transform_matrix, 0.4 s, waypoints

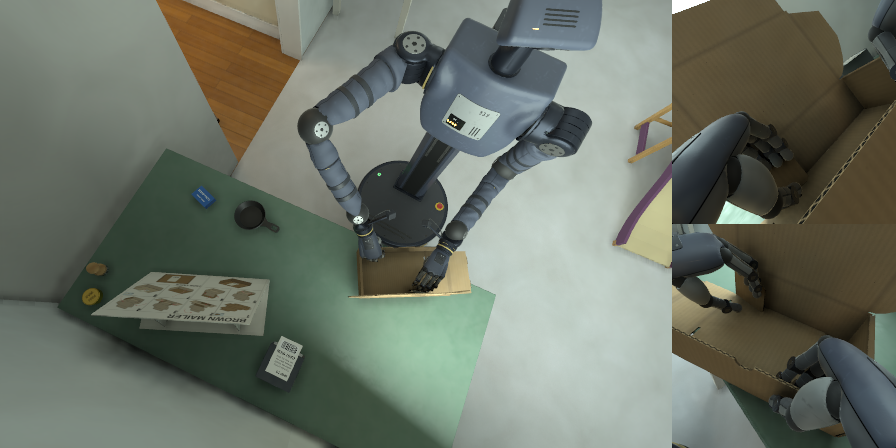R 471 -18 822, -28 30 -91, 80 59 -5, 0, tips 17 39 124, 22 51 124, 2 50 124, -12 50 120, -26 48 109. L 505 146 833, 64 -4 -76, -76 5 -65, 26, tips 15 -26 124, 21 -67 125, 4 -68 126, -12 -68 122, -28 -70 109. Base. Camera 791 -94 1981, -27 -9 -96, -49 87 5
right matrix: -0.524 0.804 -0.281 0.471 0.749 0.592 0.299 -0.018 0.407 -0.054 -0.912 0.822; gripper: 0.000; thumb: 0.017 0.039 0.124; index: 0.022 0.051 0.124; middle: 0.002 0.050 0.124; ring: -0.012 0.050 0.120; little: -0.026 0.048 0.109
left matrix: -0.064 -0.762 0.645 0.505 -0.998 0.047 -0.044 0.146 0.003 -0.646 -0.763 0.833; gripper: 0.026; thumb: 0.015 -0.026 0.124; index: 0.021 -0.067 0.125; middle: 0.004 -0.068 0.126; ring: -0.012 -0.068 0.122; little: -0.028 -0.070 0.109
base: 0.000 0.000 0.000

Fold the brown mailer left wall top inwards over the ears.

right matrix: -0.516 0.806 -0.290 0.468 0.753 0.588 0.295 -0.019 0.408 -0.066 -0.910 0.810; thumb: 0.020 0.074 0.105; index: 0.020 0.034 0.115; middle: 0.004 0.041 0.120; ring: -0.012 0.048 0.119; little: -0.027 0.048 0.109
left matrix: -0.065 -0.763 0.643 0.509 -0.998 0.047 -0.045 0.146 0.004 -0.645 -0.765 0.831
